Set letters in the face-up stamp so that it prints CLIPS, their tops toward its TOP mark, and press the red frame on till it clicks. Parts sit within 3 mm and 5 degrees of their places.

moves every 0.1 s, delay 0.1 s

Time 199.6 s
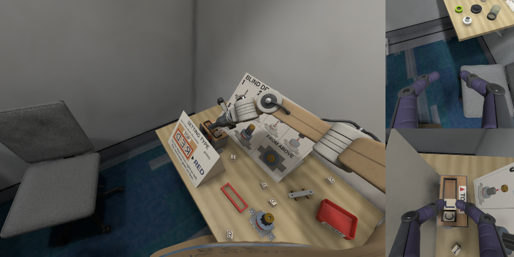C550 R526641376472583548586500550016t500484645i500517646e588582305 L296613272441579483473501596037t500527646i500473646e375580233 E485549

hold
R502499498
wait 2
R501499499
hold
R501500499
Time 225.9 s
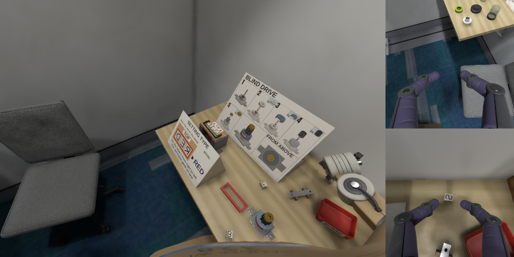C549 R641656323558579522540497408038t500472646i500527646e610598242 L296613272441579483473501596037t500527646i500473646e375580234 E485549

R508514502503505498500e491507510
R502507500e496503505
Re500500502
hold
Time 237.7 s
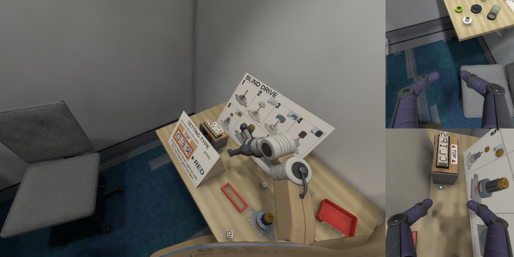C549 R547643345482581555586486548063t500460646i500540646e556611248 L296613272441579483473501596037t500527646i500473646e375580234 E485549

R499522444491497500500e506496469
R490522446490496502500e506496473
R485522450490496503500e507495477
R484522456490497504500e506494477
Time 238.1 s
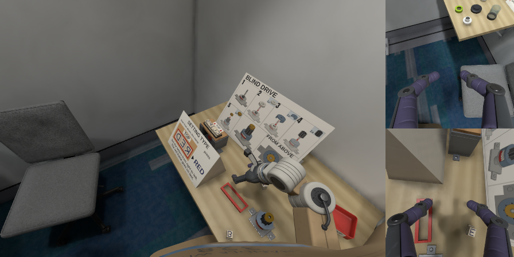C549 R547652323481587546584490553062t500460646i500540646e560610234 L296613272441579483473501596037t500527646i500473646e375580234 E485549

R487522467492498504500e511494480
R492521481495499503500e520496486
R498516491
R501507496
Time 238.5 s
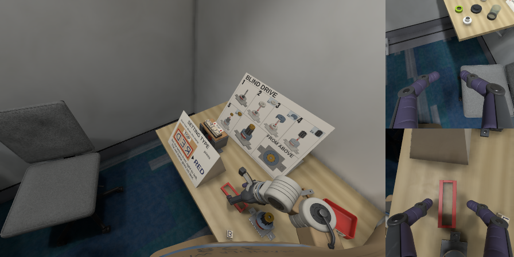C549 R542661309476591535583500556062t500460646i500540646e567608225 L296613273441579483473501596037t500527646i500473646e375580234 E485549

hold
hold
R500505500t500501500i500499500
R500512500500499500500t500505500i500493500
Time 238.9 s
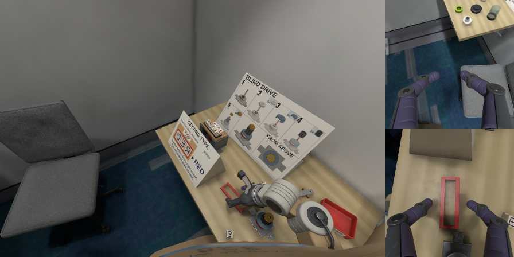C549 R542663308476591535582500557062t500460646i500540646e569607224 L296613273441579483473501596037t500527646i500473646e375580234 E485549

R501513500t500501500i500499500
R501511500t500506499i500491499
R501508500t500499500i500501500
R501506499
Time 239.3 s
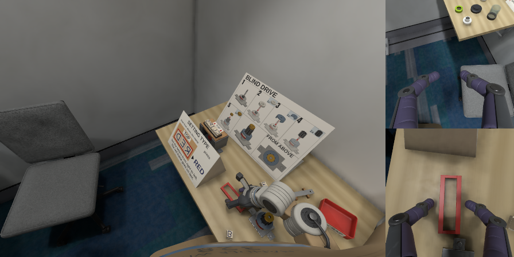C549 R541669308476591534582500557056t500463646i500536646e573607224 L296613273441579483473501596037t500527646i500473646e375580234 E485549

hold
hold
hold
Ri500501500
Rt500505500i500495500
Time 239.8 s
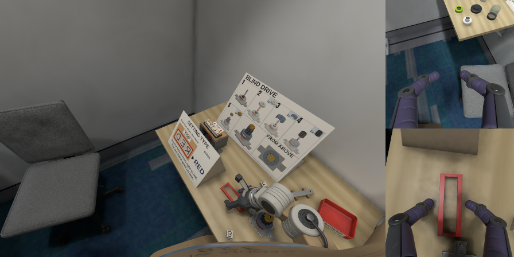C549 R541670308476591534582500557058t500462646i500537646e574607224 L296613273441579483473501596037t500527646i500473646e375580234 E485549

hold
R501498499t500505500
Rt500505500i500495500
Rt500505500i500495500
Rt500505500i500495500
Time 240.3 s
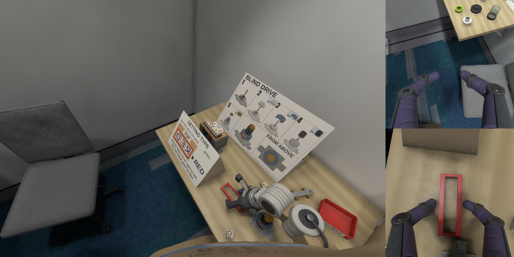C549 R541670308476591534582500557047t500468646i500532647e574607224 L296613273441579483473501596037t500527646i500473646e375580234 E485549

Rt500505500i500495500
Rt500501500i500499500
R501497500t500505498i500492498
R501489501t500510497i500485496
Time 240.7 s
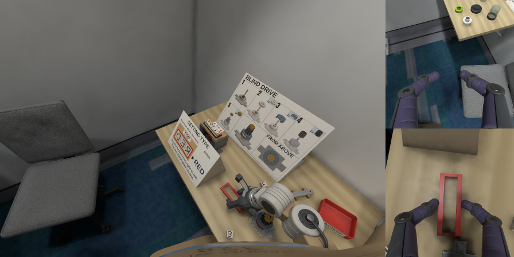C549 R541670308476591534582500557040t500472646i500529647e574607224 L296613273441579483473501596037t500527646i500473646e375580234 E485549

R503479503500501499500t500514496i500479494
R511472511502504497500
R518469521503506495500t500514496i500480494
R520468531504507494500t500511497i500484495
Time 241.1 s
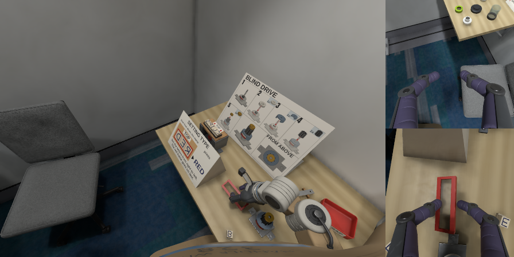C549 R544661311480591537584496554016t500482643i500515643e570608225 L296613273441579483473501596037t500527646i500473646e375580234 E485549

R519469539504507494500t500508499i500491498
R513470544504506495500t500496504i500506506
R505481528t500496504i500507506
R502492510t500498503i500505505
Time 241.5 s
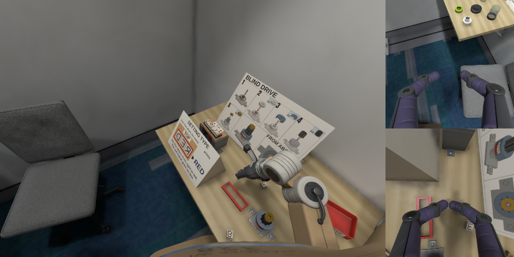C549 R550649328490590543588487546008t500485645i500511645e563611240 L296613272441579483473501596037t500527646i500473646e375580234 E485549

Rt500502501i500498501
Rt500504500
Rt500504500i500495500
Rt500504500i500496500
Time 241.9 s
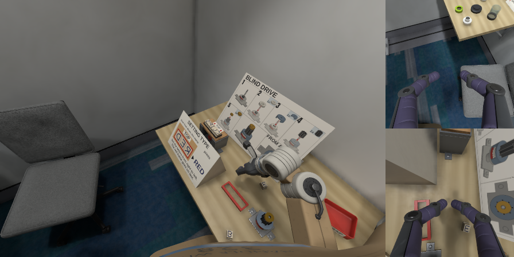C549 R550648329490590543588487546005t500488646i500509646e563611240 L296613272441579483473501596037t500527646i500473646e375580234 E485549

Rt500504500i500496500
R500500496t500493500i500509500
R496507485502498503500t500480500i500522500
R492515473504495507500t500471500i500532500
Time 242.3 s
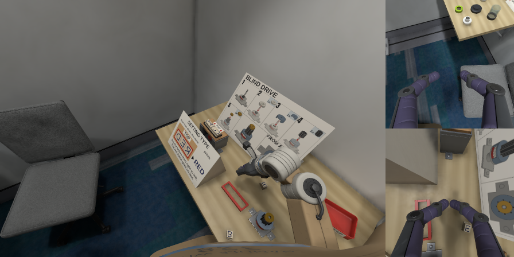C549 R550649327490589544588487546005t500488646i500510646e564611240 L296613272441579483473501596037t500527646i500473646e375580234 E485549

R487520460504493511500t500477500e496487453
R485523455503493513500e493483452
R489525465502495510500t500495500e499486465
R495522483501498506500e506493483
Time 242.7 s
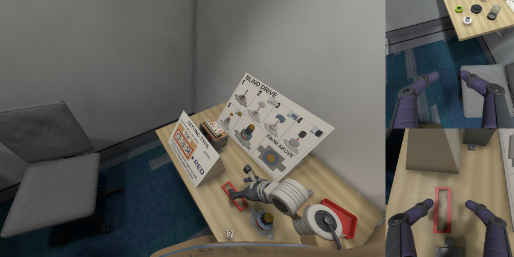C549 R543658312473584546584498554060t500461646i500538647e565606222 L296613272441579483473501596037t500527646i500473646e375580234 E485549

R499514493e506497493
hold
hold
R501500499t500501500i500499500
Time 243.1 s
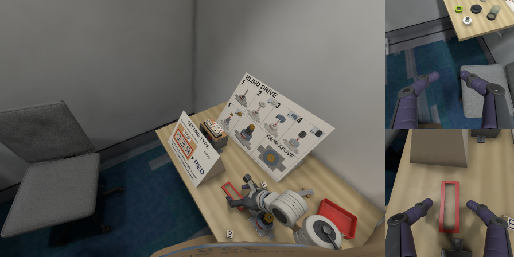C549 R542663309469583546584500554062t500461646i500539646e567604217 L296613273441579483473501596037t500527646i500473646e375580234 E485549

R501507499501500500500t500503500i500496500
R502513500t500508499i500489499
R502514500t500503500i500496500
R502512500t500498500i500502500
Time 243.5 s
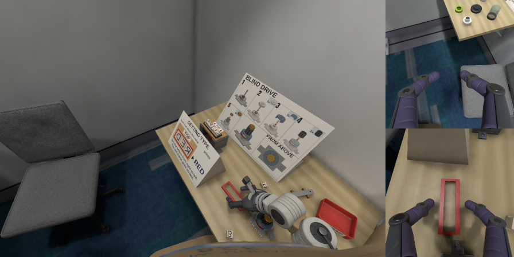C549 R543667309469583547584500555051t500465646i500533646e567604217 L296613273441579483473501596037t500527646i500473646e375580234 E485549

R501509500
R501506500t500497500
R501503499
hold
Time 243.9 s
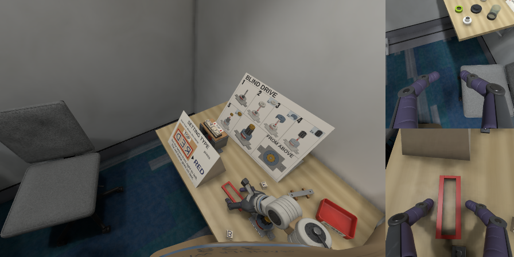C549 R543671309469583547584500555058t500462646i500537646e566605218 L296613273441579483473501596037t500527646i500473646e375580234 E485549

hold
Rt500505500i500495500
R501499499
R501499499501500500500
Rt500505500i500495500
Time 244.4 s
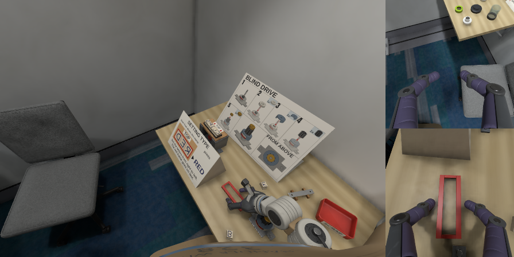C549 R543671309470583547584500554051t500466646i500534646e566604218 L296613273441579483473501596037t500527646i500473646e375580234 E485549

Rt500505500i500495500
Rt500505500
Rt500505500i500495500
Rt500505500i500495500
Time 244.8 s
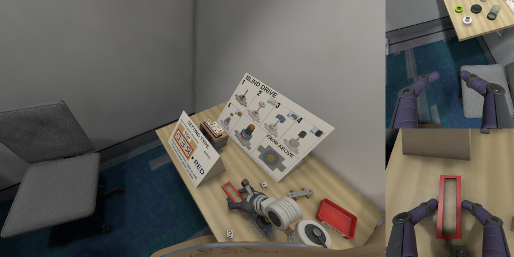C549 R542671309470582548584499554042t500470646i500529646e566604217 L296613273441579483473501596037t500527646i500473646e375580234 E485549

Rt500505500
Rt500504499i500494499
R502498500t500509497i500487496
R503488501t500513496i500480494
R505476504500501499500t500509497i500487496
R513469514501504497500t500504499i500492498
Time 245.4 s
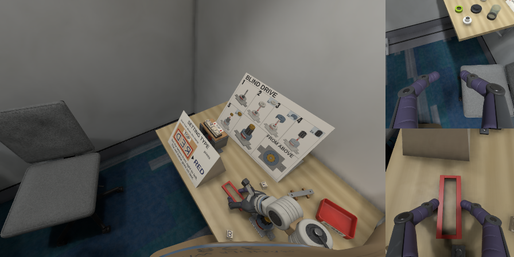C549 R543669309470582548584499554038t500473646i500527646e566604217 L296613273441579483473501596037t500527646i500473646e375580234 E485549

R520466526502507496500t500506499i500490498
R520466538503509495500t500505499i500492498
R515466546504508495500
R506466551504506497500t500506498
